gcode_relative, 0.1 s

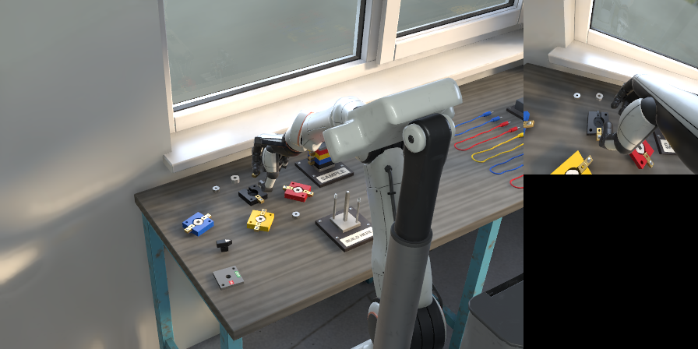R 754 -88 45, 11 24 -96, 96 -27 4, 21, tips 24 37 155, 24 97 157, 9 62 105, -14 57 94, -30 55 85. Base. Camera -514 642 1128, 70 -41 -59, -50 -86 0

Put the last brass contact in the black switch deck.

G91 G1 X3.6 Y-2.3 Z1.4 A0.1 B0.1 C-2.9 S21.4
